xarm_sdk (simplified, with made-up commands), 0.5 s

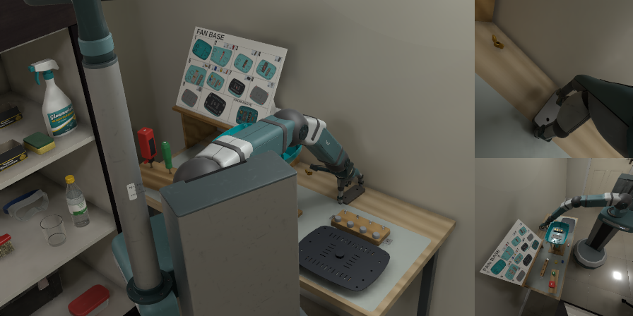R 387 -633 13, 1 0 -100, 43 -90 0, 61, tips 17 2 124, 21 42 64, 2 115 125. Base. Camera -877 330 1194, 77 -34 -54, -45 -89 -7
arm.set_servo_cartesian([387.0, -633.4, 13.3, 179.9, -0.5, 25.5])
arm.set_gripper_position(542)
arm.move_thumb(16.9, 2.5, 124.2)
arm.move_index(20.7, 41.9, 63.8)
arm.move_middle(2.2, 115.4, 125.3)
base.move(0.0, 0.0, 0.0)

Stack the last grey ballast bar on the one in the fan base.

arm.set_servo_cartesian([356.3, -627.4, 87.9, 180.4, -0.4, 23.5])
arm.set_gripper_position(408)
arm.move_thumb(13.1, 14.4, 124.3)
arm.move_index(20.7, 41.5, 64.1)
arm.move_middle(3.1, 101.5, 128.6)
